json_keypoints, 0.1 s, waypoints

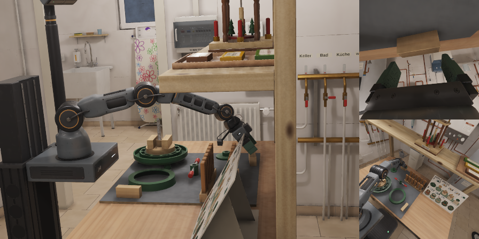R 774 194 84, 60 3 -80, -7 100 -1, 94. Base. Camera 875 -1728 657, -20 95 -22, 98 19 -6
{"arm": {"points": [702.4, 189.5, 179.9, 778.3, 136.8, 84.5, 770.0, 250.3, 83.1]}, "base": [0.0, 0.0, 0.000]}

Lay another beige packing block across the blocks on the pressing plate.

{"arm": {"points": [701.5, 194.4, 170.1, 777.0, 141.8, 74.4, 769.1, 255.3, 73.4]}, "base": [-0.1, 0.0, 0.000]}
